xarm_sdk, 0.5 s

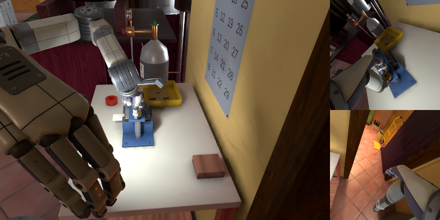R 624 -36 399, 0 0 -100, 100 0 0, 96, tips 15 -12 123, 21 106 124, 4 106 125, -13 107 122, -28 104 102. L 447 435 126, 0 0 -100, 36 -93 0, 22, tips 14 -28 124, 24 -65 125, 5 -65 125, -10 -40 62, -21 -39 56. Base. Camera 785 -161 598, -30 77 -56, 92 38 3
right.set_servo_cartesian([624.2, -35.7, 398.6, -180.0, -0.1, 90.0])
right.set_gripper_position(850)
right.move_thumb(15.0, -12.0, 123.1)
right.move_index(21.1, 105.6, 124.2)
right.move_middle(4.0, 106.3, 125.3)
right.move_ring(-12.5, 106.7, 121.6)
right.move_little(-28.1, 104.4, 102.2)
left.set_servo_cartesian([446.8, 435.1, 125.6, 179.9, 0.0, 21.3])
left.set_gripper_position(194)
left.move_thumb(14.4, -28.3, 124.1)
left.move_index(24.0, -65.3, 125.0)
left.move_middle(5.4, -65.2, 124.6)
left.move_ring(-9.8, -40.0, 61.9)
left.move_little(-20.8, -39.3, 56.1)
base.move(0.0, 0.0, 0.0)

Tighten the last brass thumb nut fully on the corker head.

right.set_servo_cartesian([623.8, -35.2, 398.6, -180.0, 0.0, 90.0])
left.set_servo_cartesian([446.9, 435.6, 125.6, 179.7, 0.2, -44.9])
left.set_gripper_position(62)
left.move_thumb(17.5, -53.8, 115.3)
left.move_index(22.2, -52.4, 120.9)
left.move_middle(5.7, -53.7, 120.7)
left.move_ring(-9.7, -40.9, 57.4)
left.move_little(-21.1, -40.4, 52.0)
base.move(0.1, 0.0, 0.0)
